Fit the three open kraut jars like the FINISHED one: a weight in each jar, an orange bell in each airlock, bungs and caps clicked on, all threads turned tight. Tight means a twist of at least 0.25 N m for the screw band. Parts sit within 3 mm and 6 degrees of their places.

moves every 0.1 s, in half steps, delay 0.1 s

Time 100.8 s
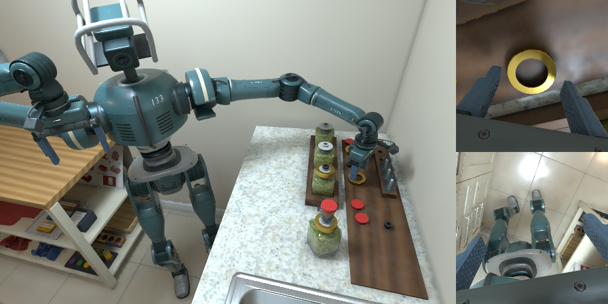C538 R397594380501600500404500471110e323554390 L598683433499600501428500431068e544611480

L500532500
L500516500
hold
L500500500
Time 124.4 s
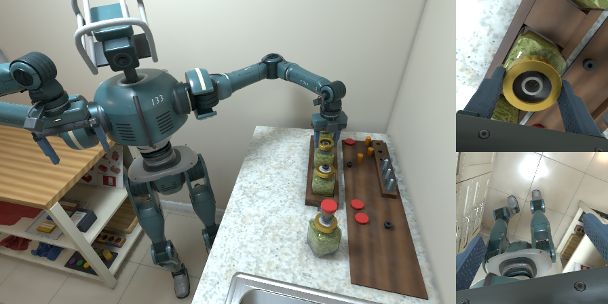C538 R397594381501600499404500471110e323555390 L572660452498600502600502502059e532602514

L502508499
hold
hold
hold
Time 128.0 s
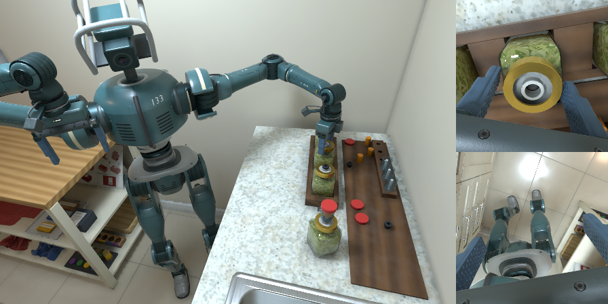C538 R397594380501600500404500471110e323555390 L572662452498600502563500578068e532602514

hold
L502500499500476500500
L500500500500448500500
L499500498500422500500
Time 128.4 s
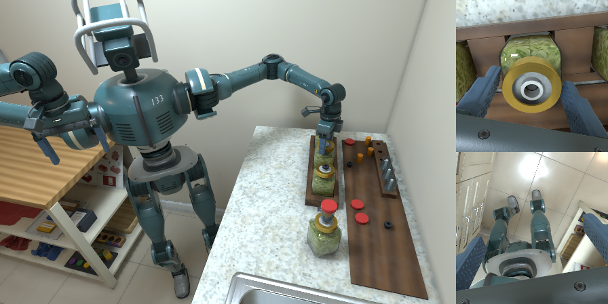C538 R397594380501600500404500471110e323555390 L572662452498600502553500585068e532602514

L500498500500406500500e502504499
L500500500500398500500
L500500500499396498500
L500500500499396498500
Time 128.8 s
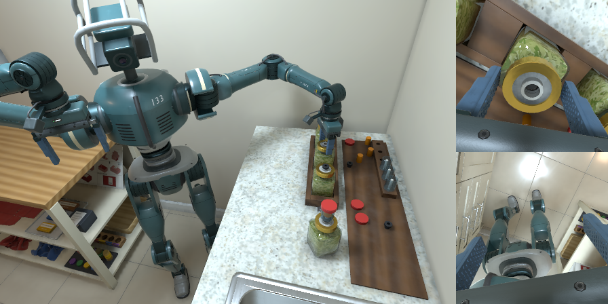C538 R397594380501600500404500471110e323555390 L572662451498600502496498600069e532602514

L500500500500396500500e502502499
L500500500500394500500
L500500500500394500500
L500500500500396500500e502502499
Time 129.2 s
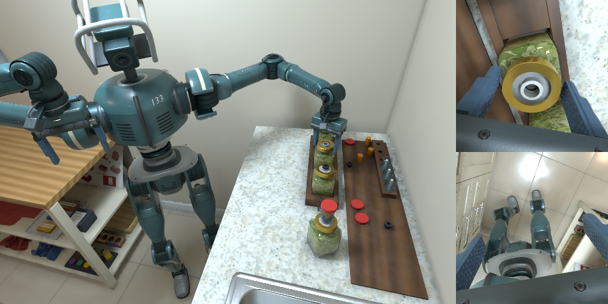C538 R397594380501600499404500471110e323555390 L572662451498600501421498561069e532602514

L500500500500396500500
L500500500500396500500
L500500500500396500500e500504503
L500500500500396500500
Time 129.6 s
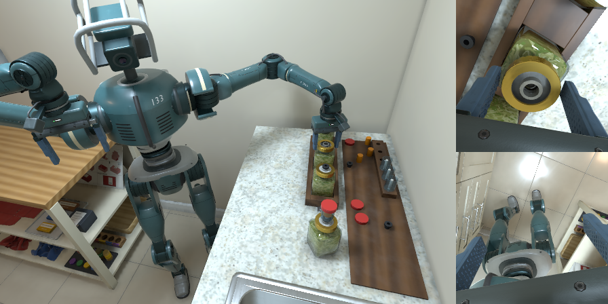C538 R397594380501600500404500471110e323555390 L572662451498600501401498489069e532602514

L500500500499394498500
L500500500502394499500
L500500500500396500500
L500500500500396500500e502504499
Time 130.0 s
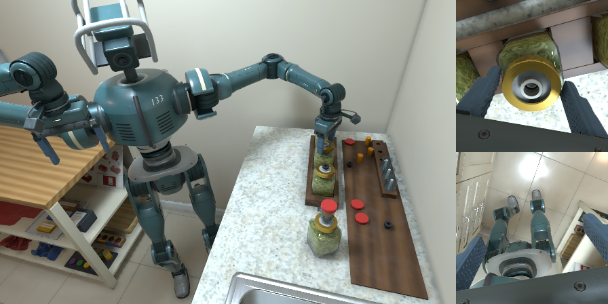C538 R397594380501600500404500471110e323555390 L572662451498600502437500422069e532602514

L501500502500396500500
L500500500500396500500
L500500500500396500500
L500500500500396500500e502504499
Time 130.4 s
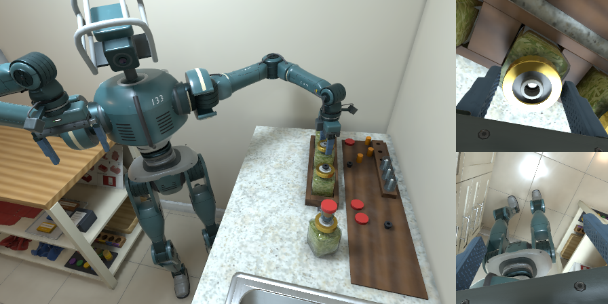C538 R397594380501600500404500471110e323555390 L572662452498600501509502400069e532602514

L500500500500398500500
L500500500502414499500
L500500500502436499500
L500500500500464500500
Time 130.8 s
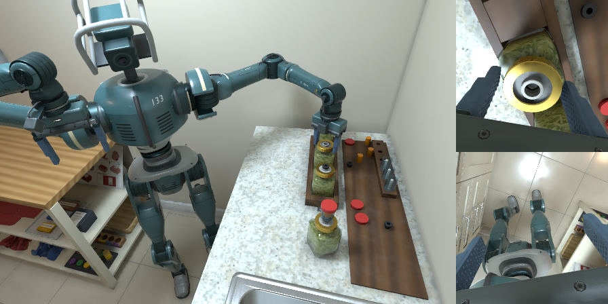C538 R397594380501600500404500471110e323555390 L572662452498600502570503428068e532602514

hold
L500500500
L500500500500500500479
hold
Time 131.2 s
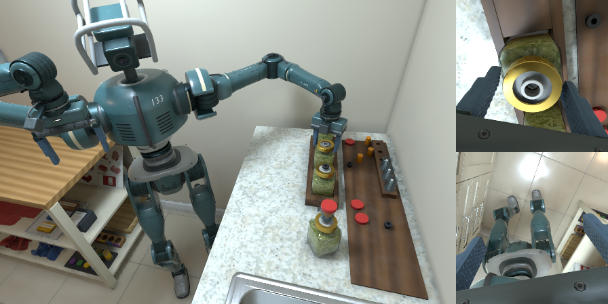C538 R397594380501600499404500471110e323555390 L572662452498600502577503436068e532601514

hold
hold
hold
hold
L500500500500526500500
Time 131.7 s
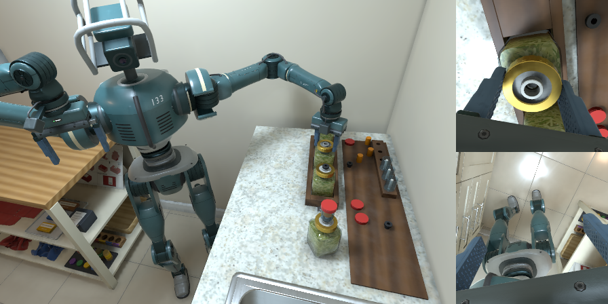C538 R397594380501600500404500471110e323555390 L572662451498600502577503436058e532601514

L500500500500556500500e502506499
L500500500500580500500
L500500500500596500500
L500502500500604500500
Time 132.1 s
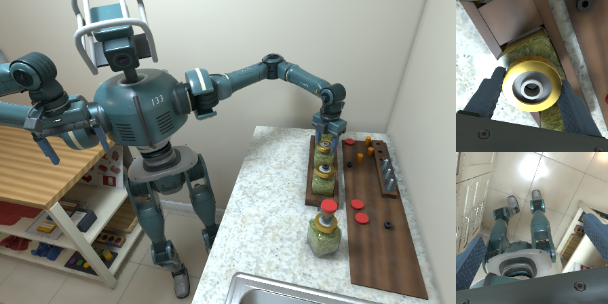C538 R397594380501600500404500471110e323555390 L572662451498600502550502413058e532602514

L500502500500606500500e502504499
L500500500500604500500
L500500500500604500500
L500500500501606502500e502502499
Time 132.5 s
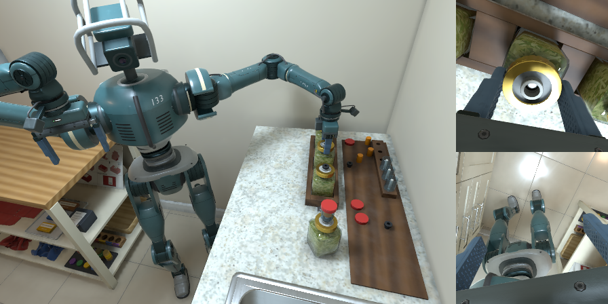C538 R397594380501600500404500471110e323555390 L572662452498600502484501401058e532602514

L500500500501606502500
L500500500500604500500
L500502500500604500500e502504499
L499500498501606502500
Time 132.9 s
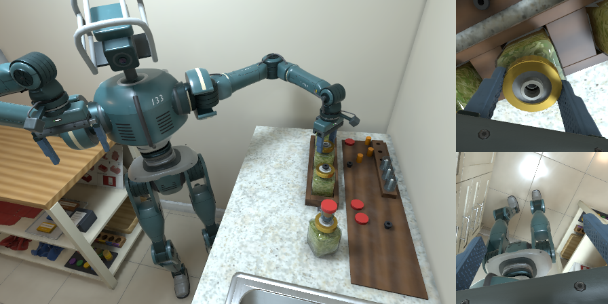C538 R397594380501600499404500471110e323555390 L572662452498600501414499448058e532602514

L499500498500606500500
L500502500500606500500
L500502500501606502500e502504499
L499502498501606502500
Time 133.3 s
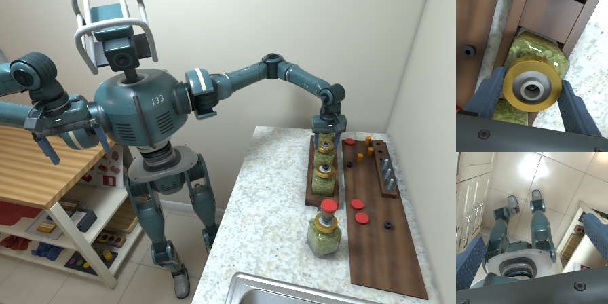C538 R397594380501600500404500471110e323555390 L572662452499600501401498514058e532602514

L499502498501604502500
L498502501501604502500
L498502501501606502500e500504503
L498502501501606502500
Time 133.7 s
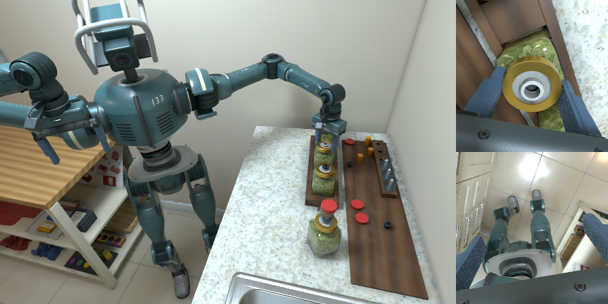C538 R397594381501600499404500471110e323555390 L572662451498600501439498579058e532602514

L497502500503602500500
L497500500503590500500
L498502501501574502500e502504499
L500502500501554502500
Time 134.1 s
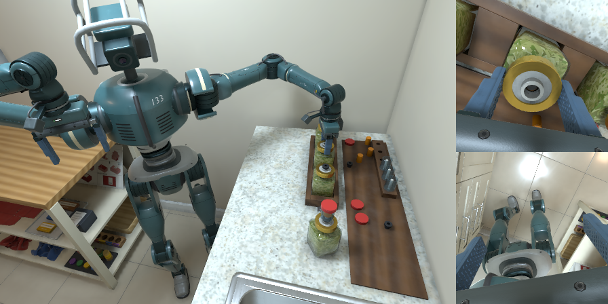C538 R397594380501600499404500471110e323555390 L572663451498600501517499598058e532602514

L500500500502542499500
L500500500500528500500
hold
hold
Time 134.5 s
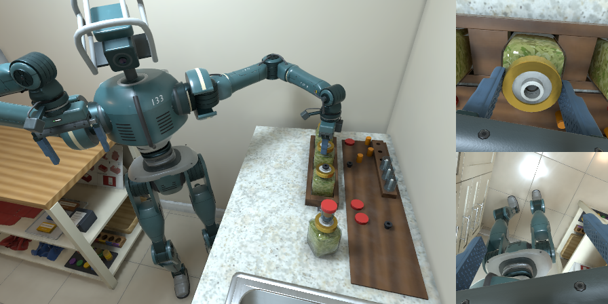C538 R397594380501600500404500471110e323555390 L572663452498600501544500590060e532602514

L499500498500504500510
hold
L500500500
hold
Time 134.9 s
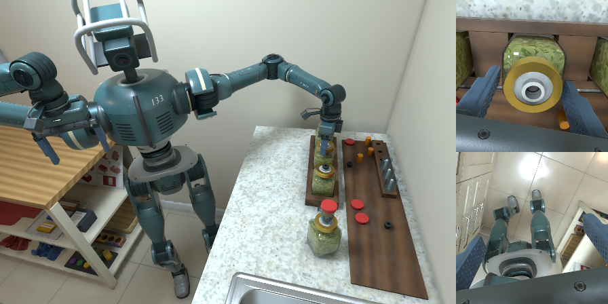C538 R397594380501600500404500471110e323555390 L572663451498600501546500589069e532602514

hold
hold
L500474500
L502450496500496500465
L506452484501480502500
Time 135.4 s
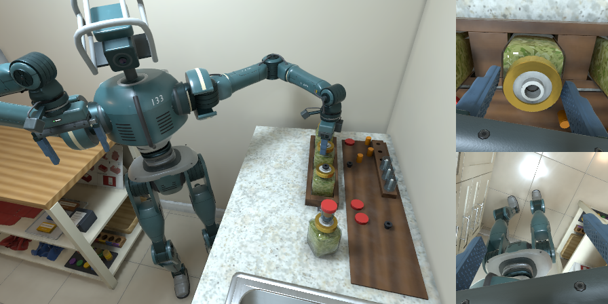C538 R397594380501600500404500471110e323555390 L572661451498600502546500589069e532602514

L510470469503462508500
L518492446502438513500
L526506428503416518500
L528510417501406519500
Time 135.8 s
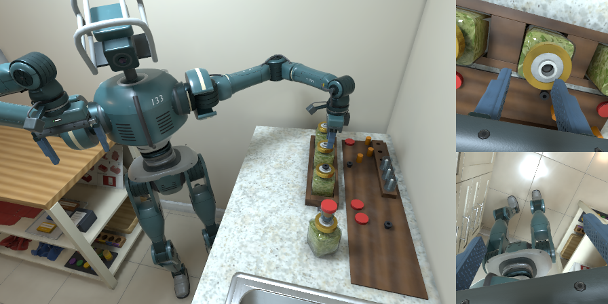C538 R397594381501600499404500471110e323555390 L574654445492600502520500598042e537602506

L528510414497404519500
L530510413493402517500
L531512412489402515500
L533512411486402512500
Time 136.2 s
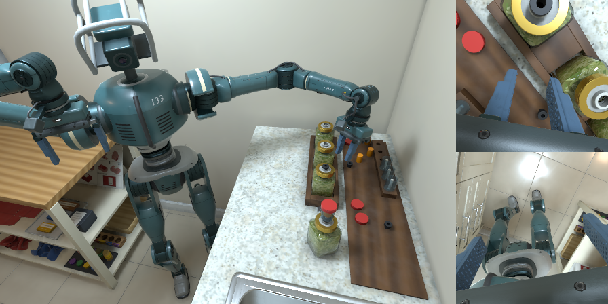C538 R397594380501600499404500471110e323555390 L580656427480598491452498587034e543604489

L536510412484402511500
L539510412481402508500
Re500500500 L540510411481402504500e502498479
L541508413480402499500
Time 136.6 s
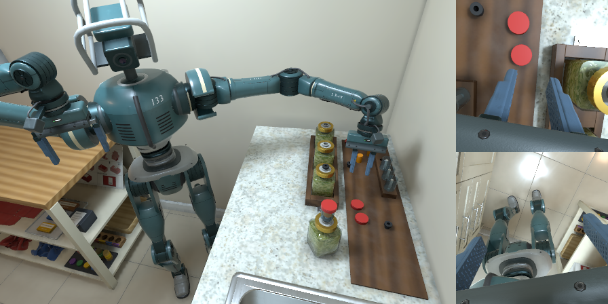C538 R397594380501600499404500471110e323555390 L588659408487594469406497533034e544606480

L544506416478404496500
L544512420481406494500
L544514423481408491500
L537528435485420489500
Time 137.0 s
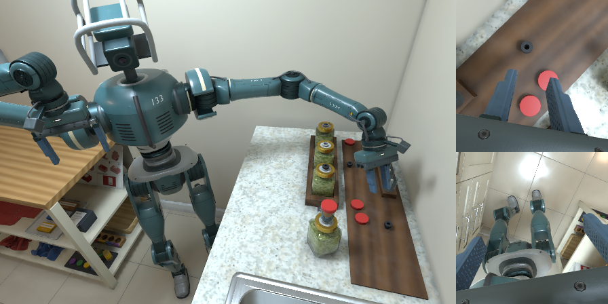C538 R397594381501600499404500471110e323555390 L597661390515590458407499463034e544606473

L529544448488436489500
L519552467493458493500
L510548486497480495500
L503532498
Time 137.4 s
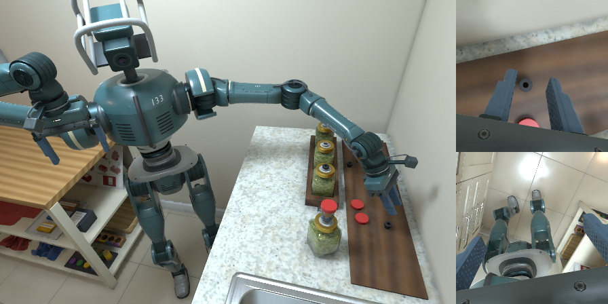C538 R397594380501600500404500471110e323555390 L603670379540585465435499424034e543609461

L503512500
hold
hold
L500518500500500500496
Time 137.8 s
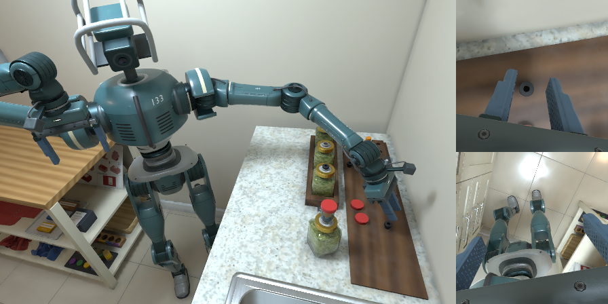C538 R397594380501600499404500471110e323555390 L604674378542584466437500422034e543611460

L501536502
L500546500
L500544500
L500538500
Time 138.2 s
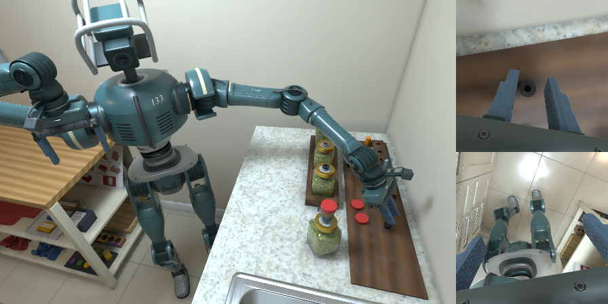C538 R397594380501600500404500471110e323555390 L604680378542584466437500422030e543613458

L500528500
L500516500
hold
hold
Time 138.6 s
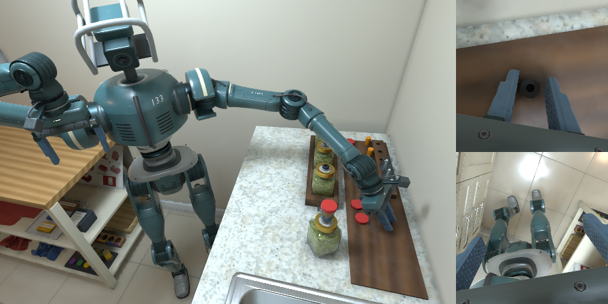C538 R397594380501600500404500471110e323555390 L604686378542584466437500422030e542615456

L500498500500498500480
hold
L500500500
hold
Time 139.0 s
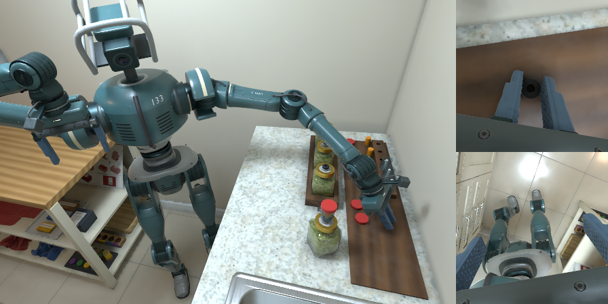C538 R397594380501600500404500471110e323555390 L604686379542584466438500422021e542615456

hold
hold
L500474500
L499448506
L492440523500496500500
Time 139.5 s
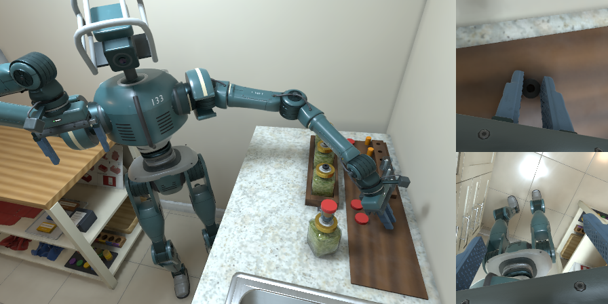C538 R397594380501600500404500471110e323555390 L604686379542584466438500422021e542615457

L483450541500492500500
L474456564500488500500
L467460582500486500500
L464460591500484500500
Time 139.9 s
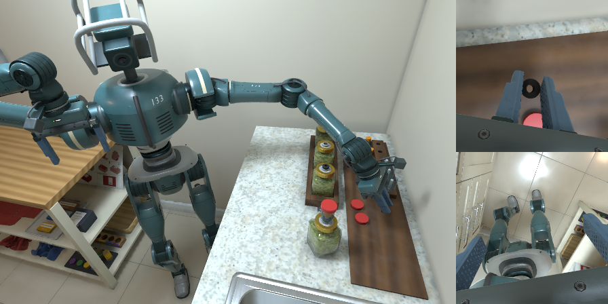C538 R397594380501600500404500471110e323555390 L601673387545584469442500418021e544609470

L464460591501482502500
L463460590501482502500
L463460590501482502500
L464460591500482500500e475490583
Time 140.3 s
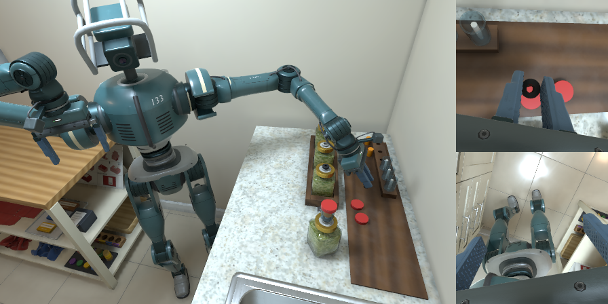C538 R397594380501600500404500471110e323555390 L593664406548584475453501412021e542605490

L464460591500482500500e471496584
L462462592501482502500e467500579
L462462592501484502500
L464462591501484502500
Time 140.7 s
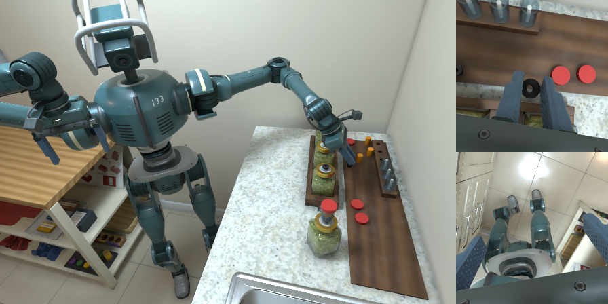C538 R397594380501600500404500471110e323555390 L585655426552584481465501406021e536603508

L464462591501482502500
L467472582501484502500
L470486569501486502500e458504551
L480506548501490502500
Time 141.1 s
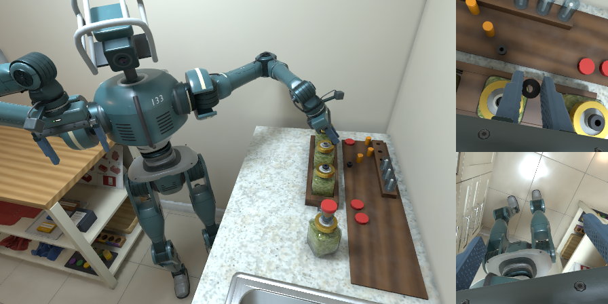C538 R397594380501600500404500471110e323555390 L577647444553584488476501403021e526602523

L490520527500494500500
L496520512
hold
hold
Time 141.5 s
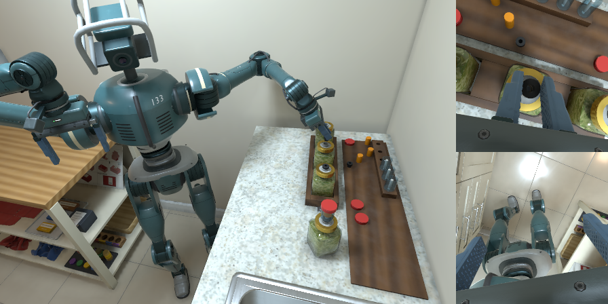C538 R397594380501600500404500471110e323555390 L574650451554584491481501402021e521603528

hold
L500512500
L499522498
L499520498
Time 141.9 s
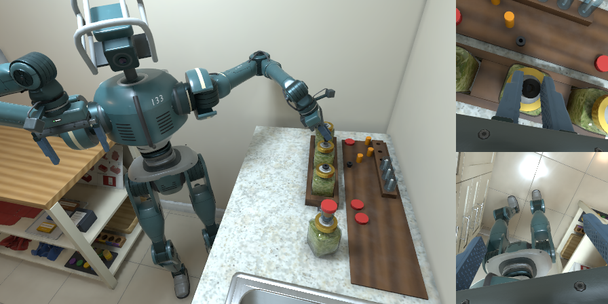C538 R397594380501600500404500471110e323555390 L574651451554584491481501402021e521603528

L500512500
L503506500
L504502499
L501500502
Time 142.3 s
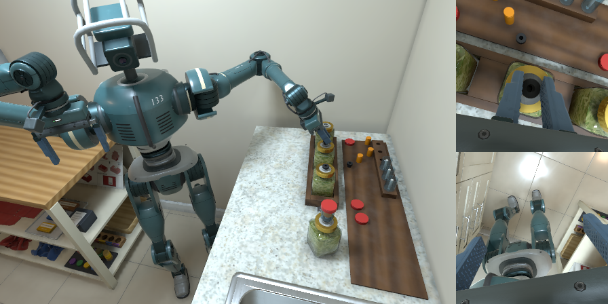C538 R397594380501600500404500471110e323555390 L574654451554584491481501402021e521602528

L498500504
L497500502
L494500499
L498500497
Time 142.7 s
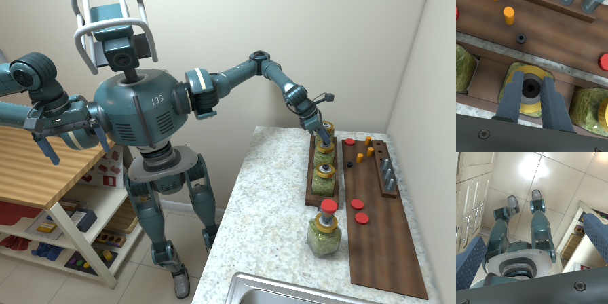C538 R397594380501600500404500471110e323555390 L574654452554584490481501402021e521602528

L499500496
L503500498
L504500499
L501506502
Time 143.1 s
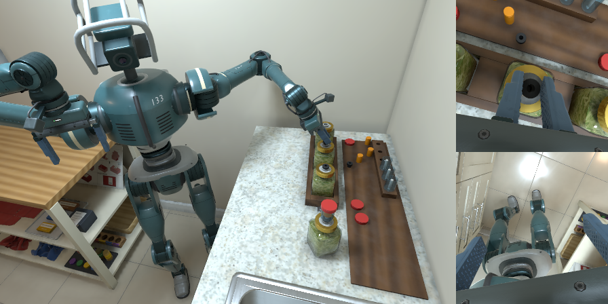C538 R397594381501600499404500471110e323555390 L574654451554584491481501402021e521602528

L498510501
L498512501
L500510500
L500506500
